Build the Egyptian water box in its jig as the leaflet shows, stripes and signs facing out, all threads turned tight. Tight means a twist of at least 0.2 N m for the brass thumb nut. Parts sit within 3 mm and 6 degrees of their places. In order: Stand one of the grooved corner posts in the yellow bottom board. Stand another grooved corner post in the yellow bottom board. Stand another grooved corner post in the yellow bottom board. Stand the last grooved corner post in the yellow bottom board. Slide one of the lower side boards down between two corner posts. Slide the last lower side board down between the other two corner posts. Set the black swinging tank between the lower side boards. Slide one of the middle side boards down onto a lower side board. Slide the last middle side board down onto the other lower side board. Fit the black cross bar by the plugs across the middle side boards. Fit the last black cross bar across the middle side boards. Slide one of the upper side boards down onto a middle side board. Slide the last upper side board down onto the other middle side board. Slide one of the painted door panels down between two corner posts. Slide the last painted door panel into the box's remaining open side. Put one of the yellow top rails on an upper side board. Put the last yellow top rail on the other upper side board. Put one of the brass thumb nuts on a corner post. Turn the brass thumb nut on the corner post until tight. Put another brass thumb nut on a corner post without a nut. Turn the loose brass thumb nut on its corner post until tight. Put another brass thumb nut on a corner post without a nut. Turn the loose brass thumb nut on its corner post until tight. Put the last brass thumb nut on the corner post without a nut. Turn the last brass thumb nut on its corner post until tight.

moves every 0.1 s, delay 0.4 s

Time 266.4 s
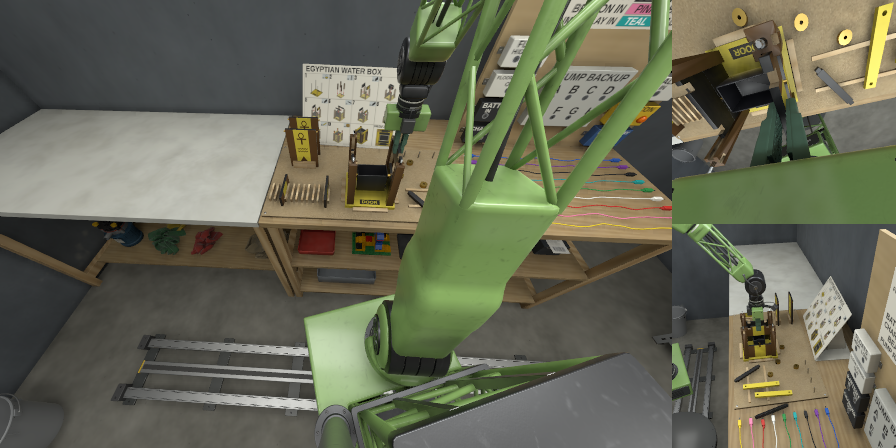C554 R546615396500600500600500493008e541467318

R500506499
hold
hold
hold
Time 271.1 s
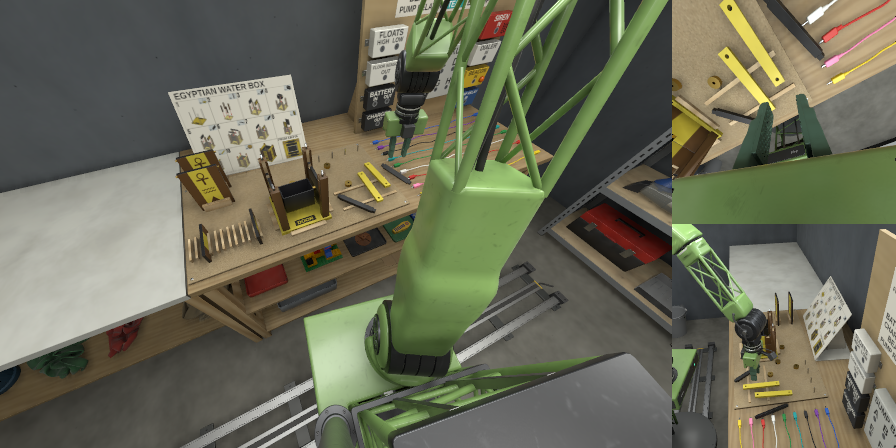C554 R549620403503600500599497514031e542470327

R507532521502484498500
R504527512502491499500
R502518504
R501508501
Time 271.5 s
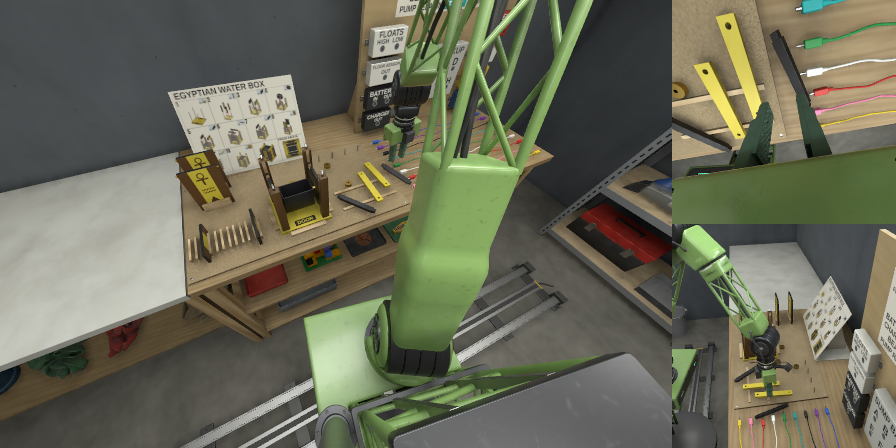C554 R554635419506600504583493555031e545480351

R500503501500500500500
hold
hold
hold
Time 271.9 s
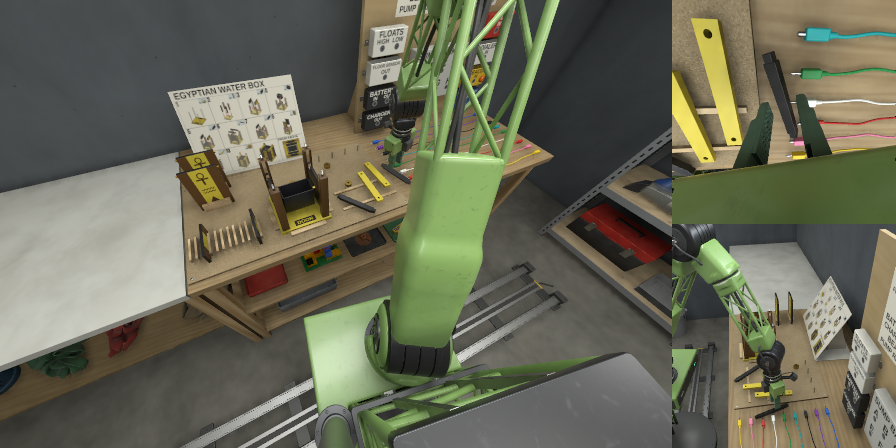C554 R556646424507600506576491564031e546485359

R499504499
R499510499500499500500
R499516500
R500519500
R500517500
